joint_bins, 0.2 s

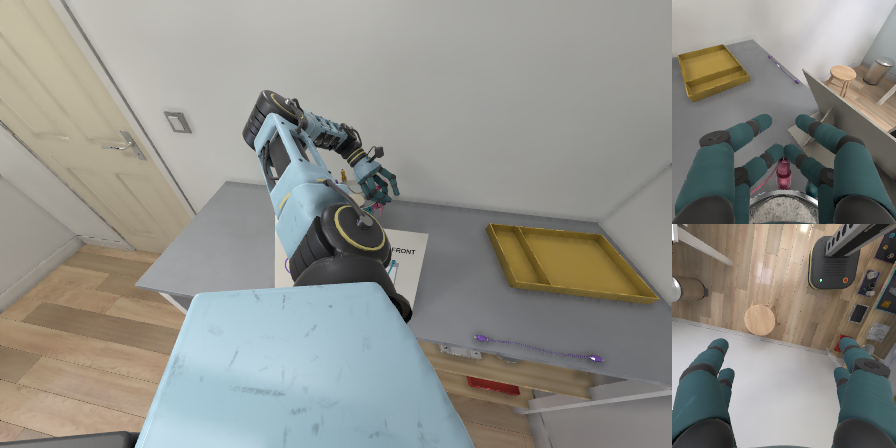R joints 17 134 -7 89 133 -103 -96, 328 -487 513, 0 0 -100, 0 100 0, 112, tips 19 -66 131, 19 66 131, -19 66 131, -19 -66 131. L joints 63 118 -101 73 -8 82 150, 247 587 245, 57 -62 -54, -74 -68 0, 23, tips 19 19 131, 19 -20 131, -19 -7 130, -19 7 130. Torso joints 830. Base. Head 86 46. Camera 57 80 671, 5 69 -72, 100 -7 0

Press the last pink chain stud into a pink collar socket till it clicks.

128 128 128 129 128 128 129 255 128 128 128 128 128 128 128 128 128 128 128 128 129 125 124 123 130 130 125 52 128 128 128 128 128 128 128 128 128 128 127 128 128 128 128 128 128 128
